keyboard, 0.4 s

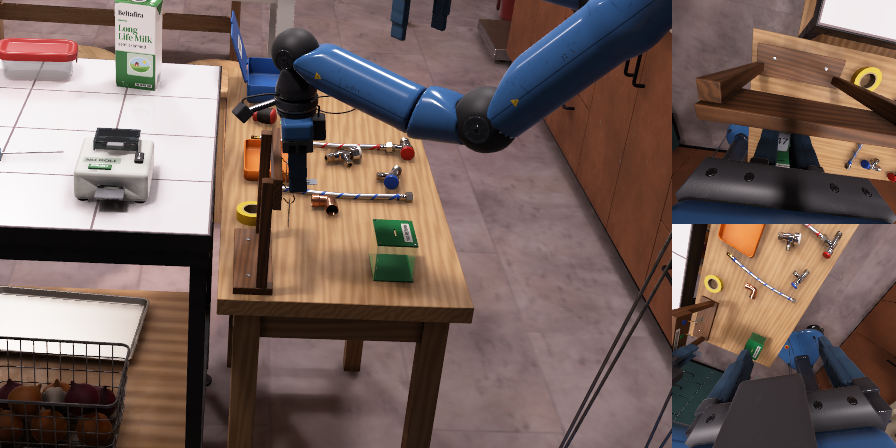R 203 637 1906, 0 100 0, 73 0 68, 94. L 8 828 1648, 8 100 1, -6 -1 100, 20. Camera 1006, 4 48 88, 100 -9 0

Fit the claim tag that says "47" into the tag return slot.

L> a1 r4 l1 x6
